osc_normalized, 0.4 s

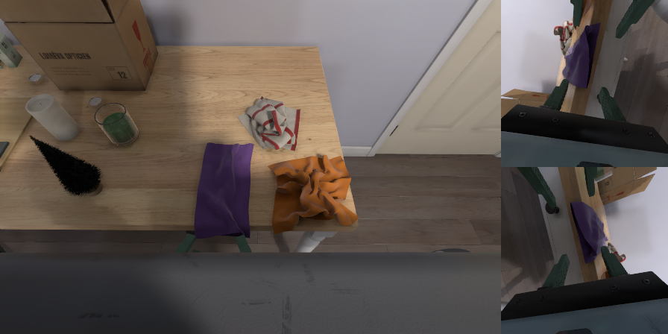R 295 19 770, 90 35 -26, 27 0 96, 60. L 299 131 768, 90 -35 -25, -27 -1 -96, 58. Base. Head 0 58. Camera 164 0 1336, 53 0 -85, 0 -100 0

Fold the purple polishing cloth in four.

[0.165, 0.071, 0.003, 0.000, 0.000, 0.000, -0.09, 0.159, -0.061, -0.004, 0.000, 0.000, 0.000, -0.11, 0.000, 0.000, 0.000, 0.000, 0.000]
